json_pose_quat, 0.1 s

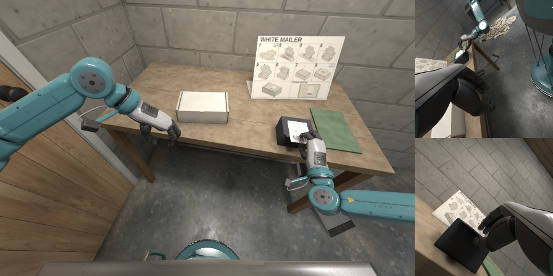R 494 -356 79, 83 -19 -53, 52 -11 85, 18, tips 15 30 124, 21 63 125, 4 64 126. L 428 137 160, 0 9 -100, -6 99 9, 31, tips 15 -24 124, 21 -70 126, 4 -70 125. Base. Head 0 52. Camera 158 0 519, 62 0 -78, 0 -100 0
{"right": {"position": [0.494, -0.356, 0.079], "rotation": [0.379, 0.682, 0.547, 0.303], "gripper": 0.018, "thumb": [0.015, 0.030, 0.124], "index": [0.021, 0.063, 0.125], "middle": [0.004, 0.064, 0.126]}, "left": {"position": [0.428, 0.137, 0.160], "rotation": [0.002, -0.031, 0.999, 0.043], "gripper": 0.031, "thumb": [0.015, -0.024, 0.124], "index": [0.021, -0.070, 0.126], "middle": [0.004, -0.070, 0.125]}, "base": [0.000, 0.000, 0.000], "head": [0.000, 0.899]}

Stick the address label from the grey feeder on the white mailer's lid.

{"right": {"gripper": 0.009, "thumb": [0.015, 0.035, 0.124], "index": [0.021, 0.058, 0.125], "middle": [0.004, 0.058, 0.125]}, "head": [0.002, 0.898]}
